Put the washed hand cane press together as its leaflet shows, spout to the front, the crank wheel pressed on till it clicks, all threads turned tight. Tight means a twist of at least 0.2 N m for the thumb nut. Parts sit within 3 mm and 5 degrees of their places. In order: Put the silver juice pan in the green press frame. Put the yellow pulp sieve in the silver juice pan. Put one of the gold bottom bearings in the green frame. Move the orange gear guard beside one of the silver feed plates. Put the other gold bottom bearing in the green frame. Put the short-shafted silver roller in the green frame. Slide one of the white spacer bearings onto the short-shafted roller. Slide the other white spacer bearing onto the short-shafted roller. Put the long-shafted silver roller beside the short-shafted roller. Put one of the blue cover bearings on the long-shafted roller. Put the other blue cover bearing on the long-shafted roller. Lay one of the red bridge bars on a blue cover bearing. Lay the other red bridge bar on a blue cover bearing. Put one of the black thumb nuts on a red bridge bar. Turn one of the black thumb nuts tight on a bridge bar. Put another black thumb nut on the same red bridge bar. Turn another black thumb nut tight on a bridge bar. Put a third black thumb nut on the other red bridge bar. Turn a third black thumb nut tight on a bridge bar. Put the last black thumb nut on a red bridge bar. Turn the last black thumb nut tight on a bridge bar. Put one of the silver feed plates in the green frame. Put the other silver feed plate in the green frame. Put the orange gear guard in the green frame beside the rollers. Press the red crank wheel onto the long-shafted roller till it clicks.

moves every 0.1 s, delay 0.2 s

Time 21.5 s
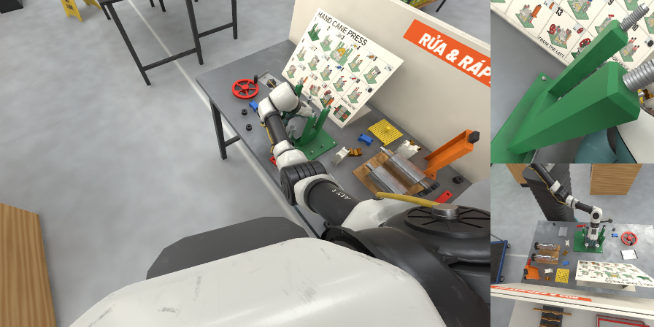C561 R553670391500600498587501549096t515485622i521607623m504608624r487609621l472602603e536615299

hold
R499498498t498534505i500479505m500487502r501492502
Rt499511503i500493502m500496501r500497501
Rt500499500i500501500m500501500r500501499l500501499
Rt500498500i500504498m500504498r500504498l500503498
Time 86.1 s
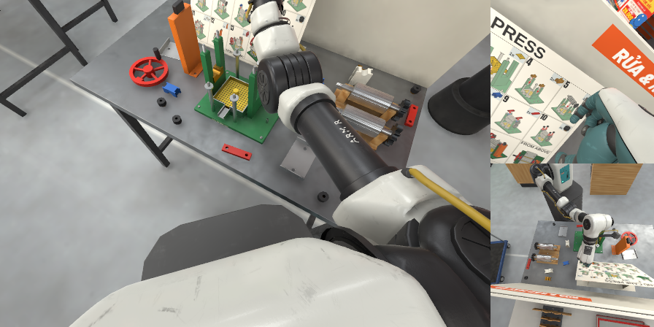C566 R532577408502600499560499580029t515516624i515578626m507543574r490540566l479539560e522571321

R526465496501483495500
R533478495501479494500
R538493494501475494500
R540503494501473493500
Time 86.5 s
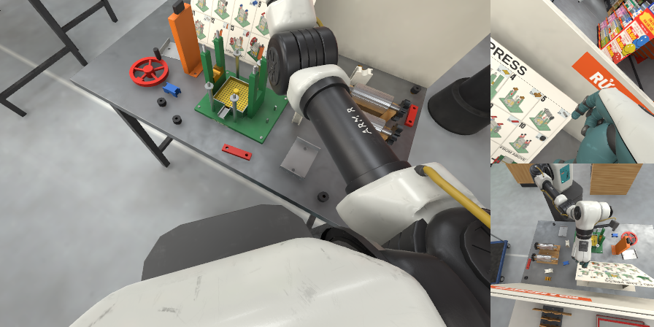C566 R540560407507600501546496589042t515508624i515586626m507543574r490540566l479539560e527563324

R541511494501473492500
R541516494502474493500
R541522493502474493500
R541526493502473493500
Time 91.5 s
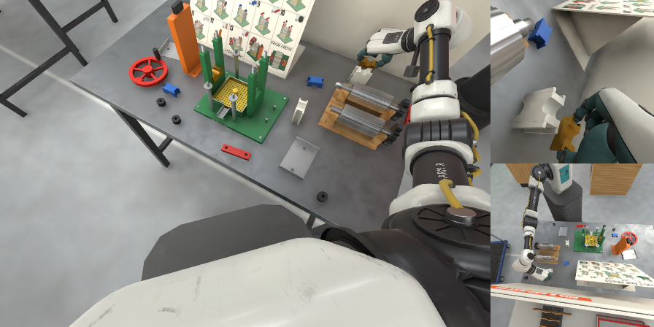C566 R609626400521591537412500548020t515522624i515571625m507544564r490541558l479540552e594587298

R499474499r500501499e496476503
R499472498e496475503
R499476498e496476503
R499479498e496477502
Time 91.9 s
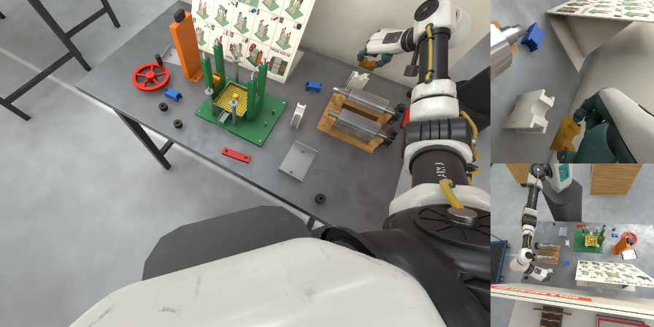C565 R608624402520591537412500548020t515522624i515571625m507545563r490542556l478542551e593587300

R499481498e496477502
R499480498e496476503
R498482498e495476503
R498487498e495478503
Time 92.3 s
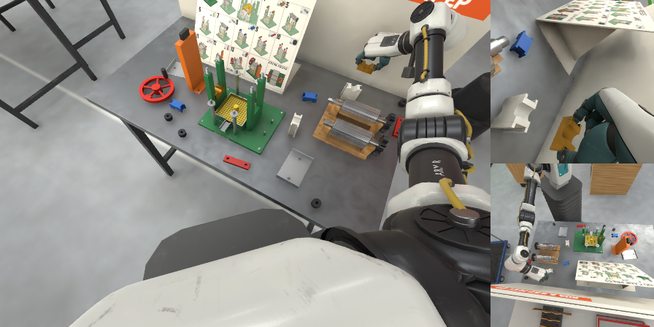C564 R607624405520591537412500548020t515522624i515571625m507545563r490542556l478542551e591586304

Re496486503
R499498498
hold
hold
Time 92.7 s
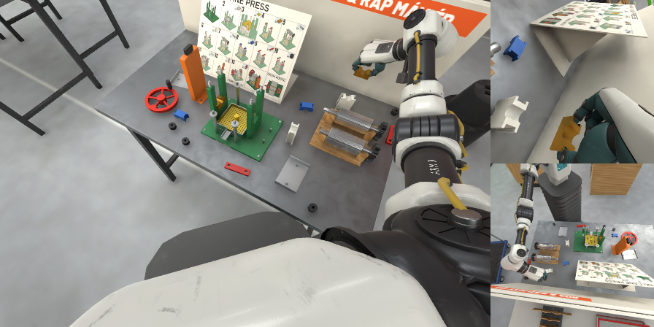C563 R606628407520591537412500548020t515522624i515571625m507545563r490542556l478542551e588586307

hold
B499501499
B492506491
B481514477
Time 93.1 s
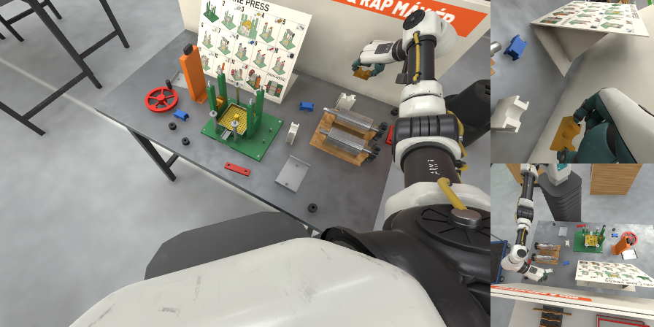C563 R606628407520591537412500548020t515522624i515571625m507545563r490542556l478542551e588586307

B470523464
B461530455
B458534450
B459533451
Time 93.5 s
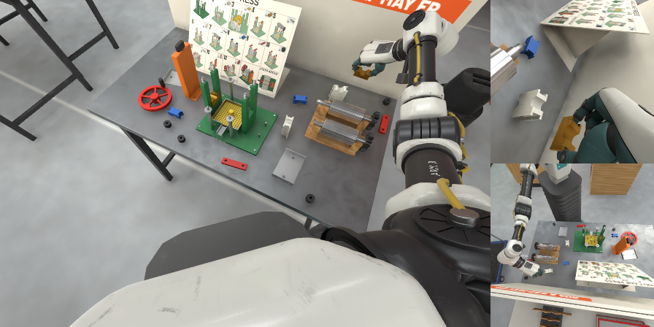C563 R606629405520591536412500548020t515523624i515571625m507545563r490542556l478542551e588587303

B464529457
B474521468
B486511481
Rt501522494i503479494r499501500
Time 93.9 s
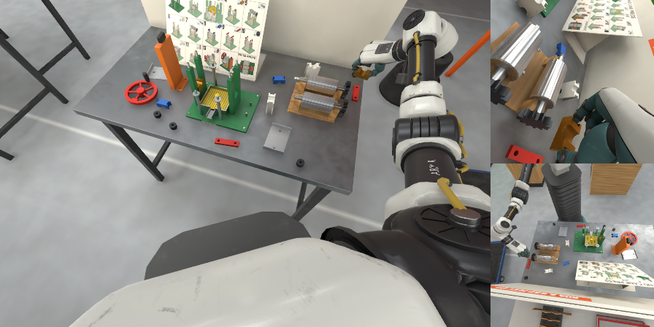C563 R606627408521590538412500548020t515522624i515571625m507545563r490542556l478542551e588586309

hold
hold
hold
hold
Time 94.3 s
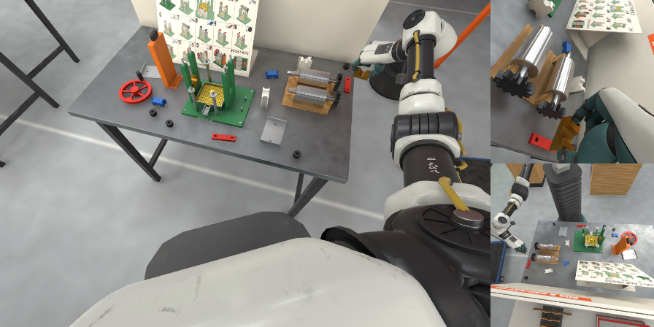C563 R607628408520591537412500548020t515522624i515571625m507545563r490543556l478542551e588586308

Rt502521494
hold
hold
hold
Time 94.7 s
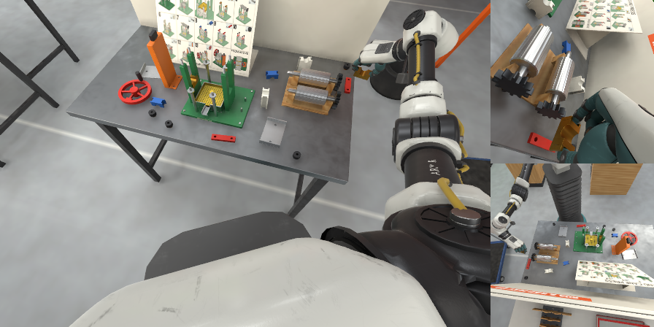C563 R606627407521591537412500548020t515522624i515571625m507545563r490543556l478542551e589586307

hold
R492491492500506500500
R485487486500512500500
R478491480500517501500
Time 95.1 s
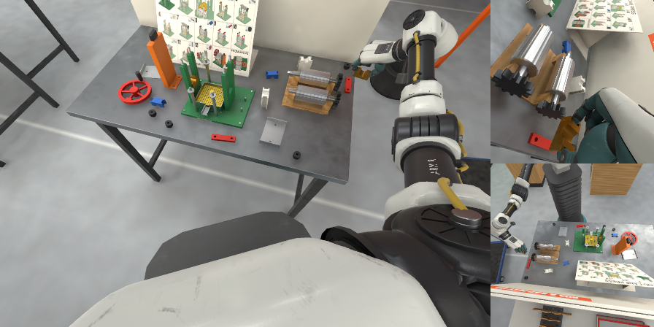C563 R606628407520591537412500548020t515523624i515571625m507545563r490543556l478542551e588586307

R474497478500520501500
R469502477499523502500
R465505475499526502500
R463509473499528502500
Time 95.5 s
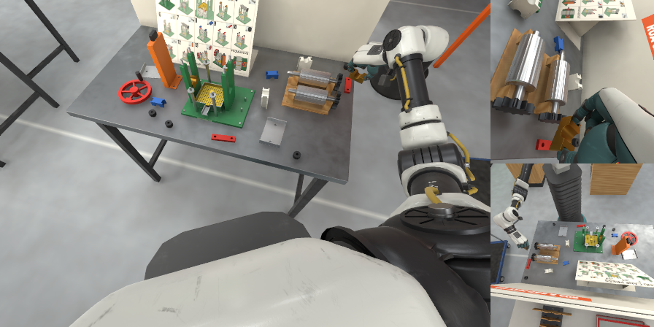C563 R598625400528591531426500568020t515523624i515571625m507545563r490543556l478542551e594596293

R463510472500529502500
R464512472500530502500
R464514472499530502500
R464517472499529501500
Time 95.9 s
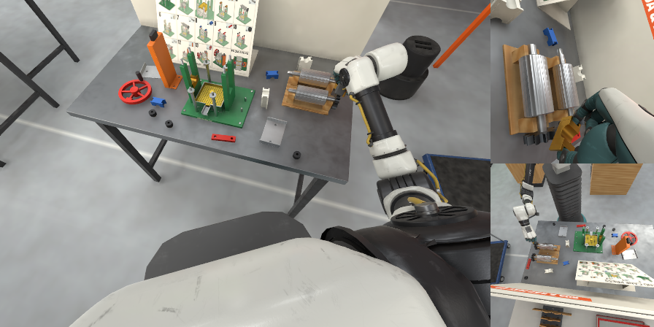C563 R584630388535592517460499591020t515523624i515571625m507545563r490543556l478542551e586610284

R464520472499529501500
R467524475498526501500
R474527480498521501500
R484528487499514500500
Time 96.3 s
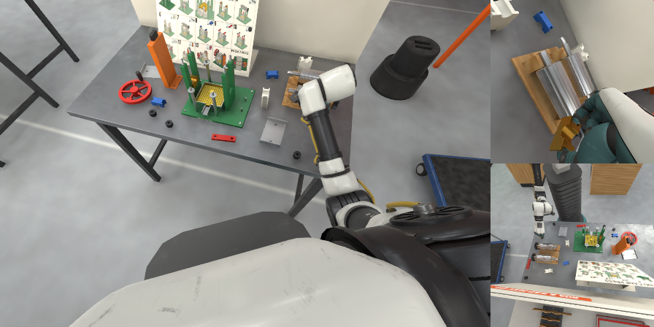C563 R569638375536593501503498600020t515523624i515571625m507545563r490543556l478542551e561624279

R492526494499506500500
R498519498
hold
R499500499
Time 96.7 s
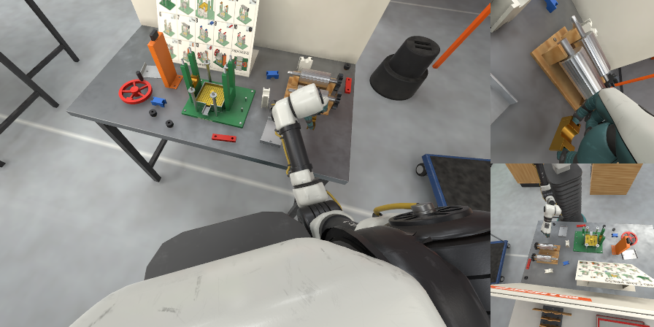C563 R562650369534594491525500597020t515523624i515571625m507545563r490543556l478542551e548628275

hold
hold
R500500500502501502500
R500503500503502504500
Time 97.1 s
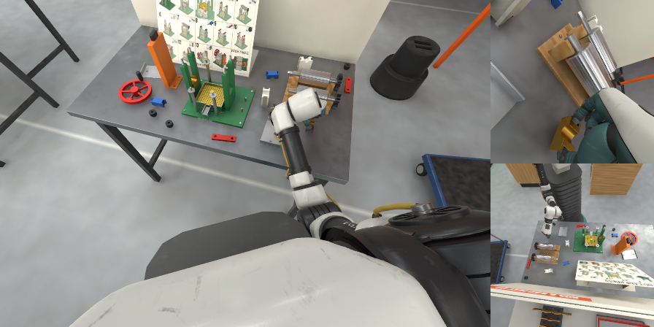C563 R562653369534594491525500597020t515523624i515571625m507545563r490543556l478542551e547628274

R500505499503502503500
R500506499t501516496i502484496
Rt500506499i501494499
R499499499t500499500i500501500
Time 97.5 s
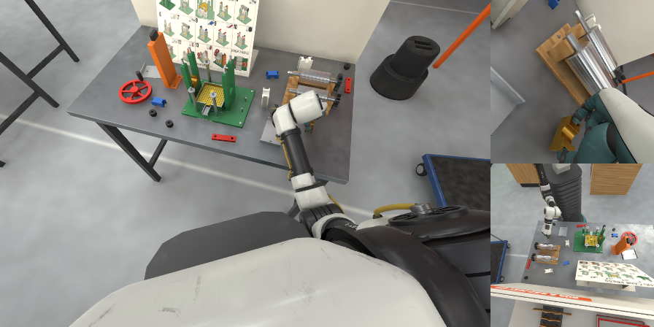C563 R562655370530595493527498596020t515523624i515571625m507545563r490543556l478542551e549628273

R499498499t500497500i500503500
Rt500495500i500505500
Rt500487500i500513500m500499505r500499502l500499504
Rt500489500i500511500m500498507r500498506l500499503
